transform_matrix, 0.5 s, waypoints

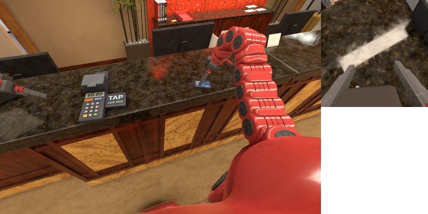R 663 -428 1215, 24 11 -97, 64 -77 7, 66. L 720 383 1278, 45 -21 -87, -42 -91 0, 80. Camera 158 -23 1703, 61 -19 -77, -29 -96 0
right matrix: 0.732 0.639 0.237 0.663 0.632 -0.767 0.112 -0.428 0.253 0.067 -0.965 1.215; gripper: 0.066
left matrix: 0.784 -0.422 0.454 0.720 -0.365 -0.906 -0.212 0.383 0.501 0.001 -0.865 1.278; gripper: 0.080

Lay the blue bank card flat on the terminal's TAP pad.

right matrix: 0.392 0.918 0.053 0.642 0.909 -0.396 0.128 -0.439 0.139 -0.002 -0.990 1.225
left matrix: 0.785 -0.422 0.454 0.720 -0.364 -0.907 -0.213 0.383 0.502 0.002 -0.865 1.278
